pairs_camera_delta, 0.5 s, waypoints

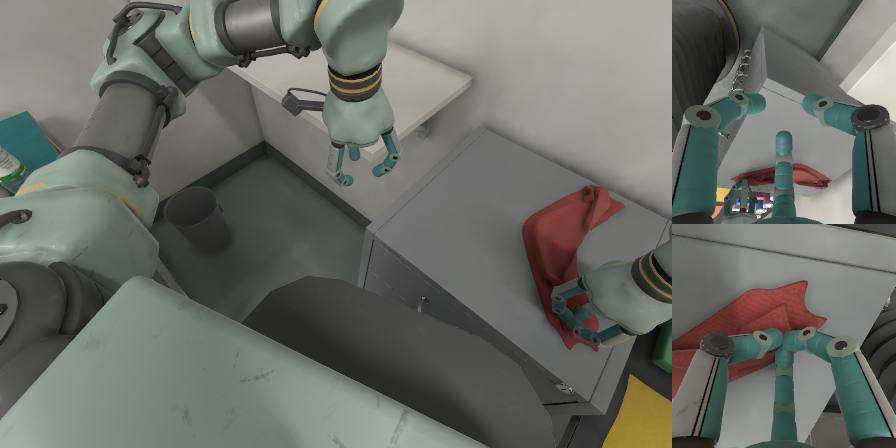R 376 150 466, 0 56 83, -92 33 -23, 0, tips 0 -10 143, 5 3 141, -5 4 142. L 39 -93 473, 11 46 88, -27 -84 48, 40, tips 0 28 147, 24 -14 147, -24 -14 146. Base. Camera 1341, 0 -56 -83

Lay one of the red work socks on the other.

R: position x=-6 y=-15 z=-27 rotation rx=+1.8 ry=-13.5 rz=+9.1 grip=+21 thumb thumb_x=+0 thumb_y=+21 thumb_z=-14 index index_x=-24 index_y=-14 index_z=-21 middle middle_x=+25 middle_y=-15 middle_z=-22 | L: position x=+0 y=+0 z=+0 grip=-1 thumb thumb_x=+0 thumb_y=+0 thumb_z=+0 index index_x=+0 index_y=+0 index_z=+0 middle middle_x=+0 middle_y=+0 middle_z=+0 | base forward=+0 left=+0 turn_left=+0.0
